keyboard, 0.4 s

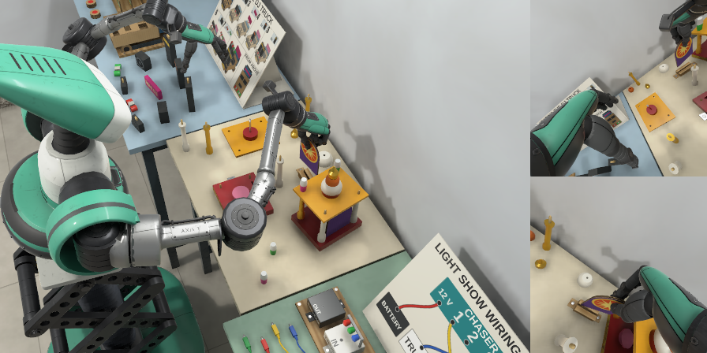R 127 1094 1027, 2 100 -3, 92 -1 40, 0, tips 14 36 125, 23 49 125, 7 53 125, -9 40 61, -21 40 55. L -170 964 1207, 0 100 0, -92 0 -39, 96, tips 15 12 123, 21 -106 124, 4 -106 125, -13 -107 122, -28 -104 102. Base. Camera 1265, 0 77 64, 100 0 0

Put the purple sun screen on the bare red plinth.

R> a39 r57 s36 k4 l3 thumb 1 -1 0 ring -1 1 -2 little 0 1 -2
